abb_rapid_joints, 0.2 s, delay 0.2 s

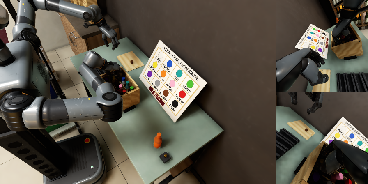R joints 80 30 -88 118 39 -81 99, 462 121 139, 0 1 -100, 98 22 0, 11, tips 17 32 124, 25 59 125, 6 61 125, -14 42 57. L joints 36 106 -37 123 116 -45 -22, 502 306 221, 0 1 -100, -67 75 0, 34, tips 16 -21 124, 26 -72 124, 6 -72 124, -13 -40 66. Torso joints 654. Base. Camera 347 -656 911, 21 60 -77, 94 -34 -1
T_ROB_R: MoveAbsJ [79.9,30.4,-88.3,118.0,39.1,-80.7,99.5], vmax, fine, tool0;
T_ROB_R: g_MoveTo 11.1;
T_ROB_R: Set_thumb [16.8,32.4,123.5];
T_ROB_R: Set_index [24.6,58.8,124.6];
T_ROB_R: Set_middle [5.6,61.1,124.8];
T_ROB_R: Set_ring [-13.5,42.3,56.8];
T_ROB_L: MoveAbsJ [36.3,106.3,-37.5,123.4,116.0,-44.7,-22.1], vmax, fine, tool0;
T_ROB_L: g_MoveTo 34.0;
T_ROB_L: Set_thumb [16.5,-21.5,123.5];
T_ROB_L: Set_index [25.8,-71.8,124.4];
T_ROB_L: Set_middle [5.6,-72.1,124.3];
T_ROB_L: Set_ring [-13.1,-40.3,66.4];
Set_torso [653.9];
Set_base [0.0,0.0,0.0];

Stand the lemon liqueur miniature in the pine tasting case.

T_ROB_R: MoveAbsJ [80.3,30.7,-87.6,118.5,40.0,-81.3,99.2], vmax, fine, tool0;
T_ROB_R: g_MoveTo 16.1;
T_ROB_R: Set_thumb [16.7,29.4,123.7];
T_ROB_R: Set_index [24.6,61.7,124.7];
T_ROB_R: Set_middle [5.6,64.0,125.0];
T_ROB_R: Set_ring [-13.3,41.5,57.2];
T_ROB_L: g_MoveTo 33.6;
T_ROB_L: Set_thumb [16.6,-21.4,123.2];
T_ROB_L: Set_middle [5.6,-72.6,124.3];
T_ROB_L: Set_ring [-13.2,-40.3,66.5];
